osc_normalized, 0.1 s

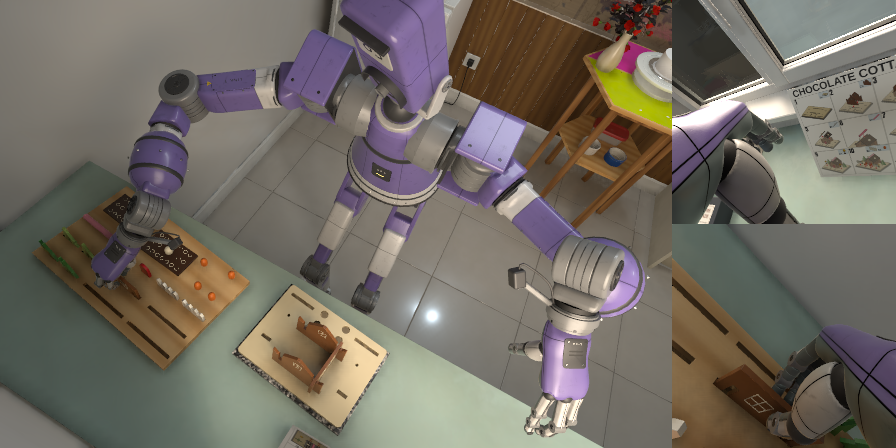R 555 -408 58, -4 -26 -97, 99 -13 0, 13, tips 15 32 125, 24 61 126, 6 61 125, -10 40 66. L 463 399 397, 0 0 -100, -86 -50 0, 96, tips 15 12 123, 21 -106 124, 4 -106 125, -13 -107 122. Base. Camera 802 145 1057, -55 -16 -82, -47 87 14

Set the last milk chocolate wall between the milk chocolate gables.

[0.000, 0.000, 0.000, 0.000, 0.000, 0.000, 0.96, -0.003, 0.009, 0.000, 0.000, -0.009, 0.000, 0.000, -0.008, 0.000, 0.000, 0.000, 0.000, 0.000, 0.000, 0.000, 0.000, 0.000, 0.000, -1.00, 0.000, 0.000, 0.000, 0.000, 0.000, 0.000, 0.000, 0.000, 0.000, 0.000, 0.000, 0.000, 0.000, 0.000, 0.000]
